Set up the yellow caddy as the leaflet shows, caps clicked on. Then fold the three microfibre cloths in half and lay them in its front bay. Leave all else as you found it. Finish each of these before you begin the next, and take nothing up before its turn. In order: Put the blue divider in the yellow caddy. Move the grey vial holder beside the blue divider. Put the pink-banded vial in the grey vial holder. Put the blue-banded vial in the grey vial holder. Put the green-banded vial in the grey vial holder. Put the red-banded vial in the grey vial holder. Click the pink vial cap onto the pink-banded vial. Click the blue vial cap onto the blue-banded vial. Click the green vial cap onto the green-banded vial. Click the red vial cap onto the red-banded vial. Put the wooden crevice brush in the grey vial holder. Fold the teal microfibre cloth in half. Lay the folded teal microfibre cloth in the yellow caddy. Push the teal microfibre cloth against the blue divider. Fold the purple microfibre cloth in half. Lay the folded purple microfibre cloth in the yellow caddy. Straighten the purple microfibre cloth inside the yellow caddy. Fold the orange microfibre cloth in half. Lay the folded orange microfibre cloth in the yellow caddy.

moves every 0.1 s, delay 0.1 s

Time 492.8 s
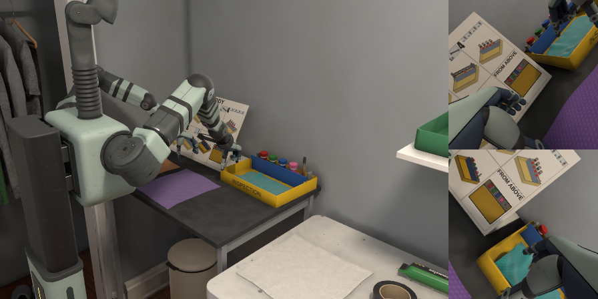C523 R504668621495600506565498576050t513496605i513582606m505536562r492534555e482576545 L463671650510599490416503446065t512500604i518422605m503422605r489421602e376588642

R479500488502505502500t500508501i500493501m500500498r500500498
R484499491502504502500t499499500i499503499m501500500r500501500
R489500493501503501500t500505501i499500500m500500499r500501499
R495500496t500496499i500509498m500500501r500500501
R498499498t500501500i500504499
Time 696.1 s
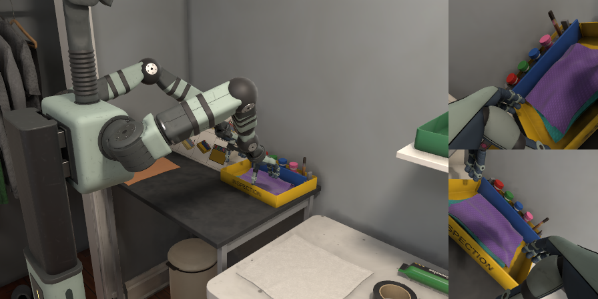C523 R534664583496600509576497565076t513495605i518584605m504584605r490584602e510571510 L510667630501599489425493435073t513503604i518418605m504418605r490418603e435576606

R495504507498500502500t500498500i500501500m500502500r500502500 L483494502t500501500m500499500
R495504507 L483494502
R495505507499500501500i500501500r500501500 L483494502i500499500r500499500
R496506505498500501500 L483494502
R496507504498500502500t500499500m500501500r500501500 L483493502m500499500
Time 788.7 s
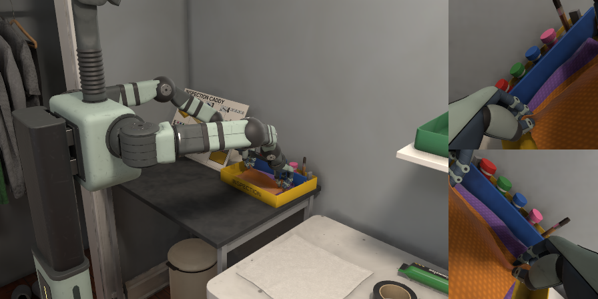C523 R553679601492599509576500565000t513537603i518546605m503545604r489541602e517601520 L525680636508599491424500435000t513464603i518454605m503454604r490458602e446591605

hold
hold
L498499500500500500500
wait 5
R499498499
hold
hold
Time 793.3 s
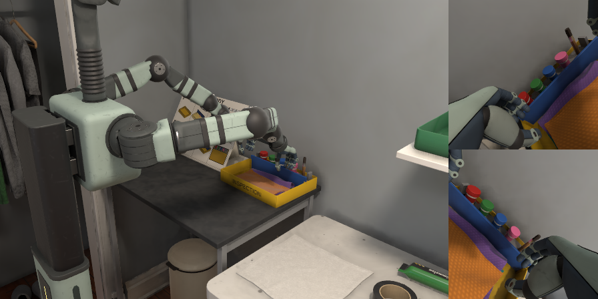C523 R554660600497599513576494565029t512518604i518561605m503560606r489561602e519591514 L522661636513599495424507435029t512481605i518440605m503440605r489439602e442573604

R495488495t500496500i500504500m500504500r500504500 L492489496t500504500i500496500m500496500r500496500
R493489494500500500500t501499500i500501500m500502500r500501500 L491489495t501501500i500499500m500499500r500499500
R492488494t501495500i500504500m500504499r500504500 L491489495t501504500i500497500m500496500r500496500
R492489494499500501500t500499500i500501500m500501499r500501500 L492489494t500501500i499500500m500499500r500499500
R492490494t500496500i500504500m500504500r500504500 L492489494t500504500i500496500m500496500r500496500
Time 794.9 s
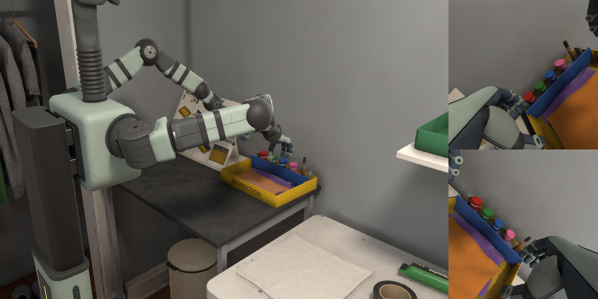C523 R548648594496599513576495565049t512508604i518570605m503570605r489571602e520583506 L515650630512599494424505435050t512491605i518429605m503429606r489429602e436559601

R497498498t500499500i500501500m500501500 L495498499t500502500i500499500m500499500r500499500
R495497495 L491497498r500498500
R492495491501500499500t500497500i500503500m500503500r500502500 L487495497501500499500t500503500i500497500m500497500r500497500
R490494488501500498500t500499500i500501500m500501500r500501500 L484494497502500498500i500499500m500498500r500498500
R489493486501500498500t500496500i500504500m500504500r500504500 L481493496502500498500t500504500i500496500m500496500r500496500
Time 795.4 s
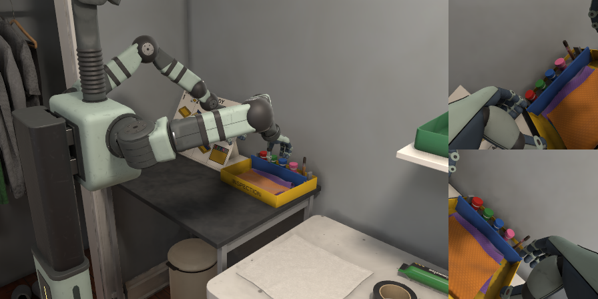C523 R546647591497599514576493565053t512507604i518572605m503572605r489572602e520582503 L511648630513599495424507435054t512494605i518427605m503427606r489427602e434556601

R488492485502500498500t500499500i500501500m500501500r500502500 L479492496502500498500t500502500i500498500m500498500r500498500
R487492484502500498500t500496500i500504500m500504500r500505500 L478493496502500497500t500505500i500495500m500496500r500495500
R487493484502500498500t500499500i500501500m500501500r501501500e501501483 L478493496t500502500i500498500m500498500r500498500
R488492484501500498500t500496500i499504500m500504500r501504500e501503484 L478493496502500498500t500505500i500495500m500495500r500495500
R488493484501500498500t500499500i499501500m500501500r500501500e500501484 L477493496502500498500t500502500i500498500m500498500r500498500
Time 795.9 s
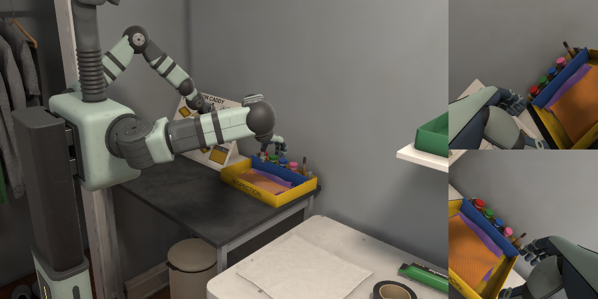C523 R541643583501599517575488565059t512504604i518575605m503575605r489576602e521581493 L501644627517599499425512435062t512498605i518423605m503423606r489423602e427549600

R487494484502500498500t500496500i500504500m500504500r500504500 L477495496502500498500t500505500i500495500m500495500r500495500
R487496483502500498500t500499500i500501500m500501500r500501500 L477497497502500497500t500502500i500498500m500498500r500498500
R487496483502500497500t500495500i500504500m500504500r500504500 L476497498502500497500t500505500i500495500m500495500r500495500
R487496483502500497500t500499500i500501500m500501500r500501500 L477497497502500498500t500502500i500498500m500497500r500498500
R487496483502500498500t500496500i500504500m500504500r500504500 L477497497502500498500t500504500i500496500m500495500r500496500
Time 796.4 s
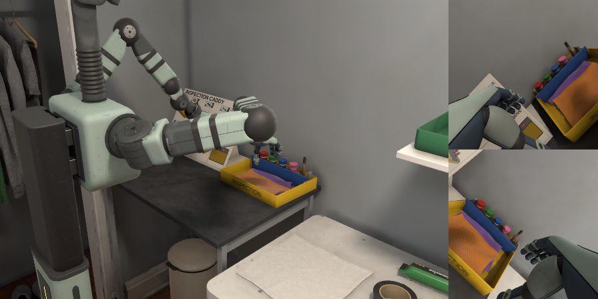C523 R534641573506598521575482564068t512499604i518580605m503580605r490580603e520581483 L489642625522598503425518436075t512504605i518416605m503417606r489417602e421543599

R487497484502500498500t500499500i500502500m500502500r500501500 L477497497502500498500i500498500m500497500
R488497485502500497500t500495500i500505500m500505500r500504500 L479498498501500498500t501503499i500497499m500497499r500496500
R490497487t500499500i500501500m500501500r500501500 L482498498501500498500
R492497491501500499500t500496500i500503500m500504500r500504500 L486498498t500502500m500498500
R494498494501500499500t501496499i500504499m500505500r500505499 L490499499501500499500
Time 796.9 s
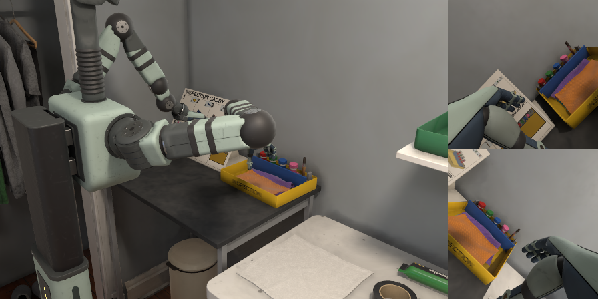C523 R529640565510597524574477563076t512495605i518584605m503584605r489584603e519581474 L479641624525597506426523437081t513508604i518415606m503413605r489412602e415539599

L494499500t500501500
R498500499m500502500
Rt500499500r500501500
R498499500
hold
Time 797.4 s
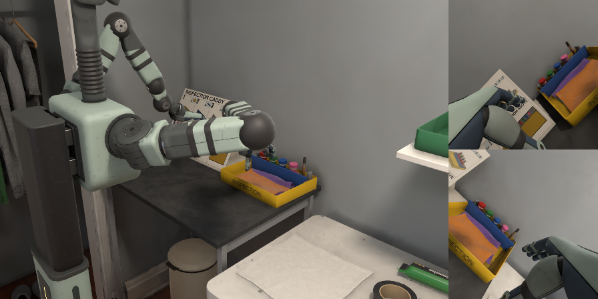C523 R528640564510596525574476563080t513491604i518586605m503588605r489589602e518582472 L477641624526596506426524437081t513509604i518416606m503412605r489412602e414538599

hold
hold
hold
hold
hold
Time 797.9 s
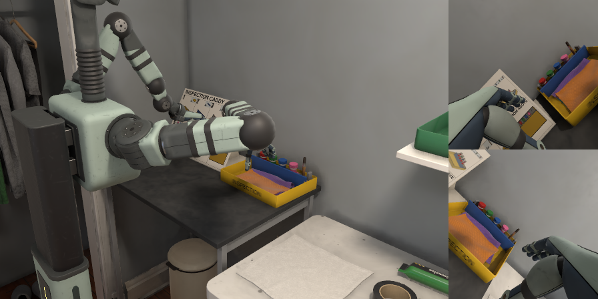C523 R528639564510596525574476563080t513491604i518586605m503588605r489589602e518582472 L477641624526596506426524437081t513509604i518416606m503412605r489412602e414538598

done
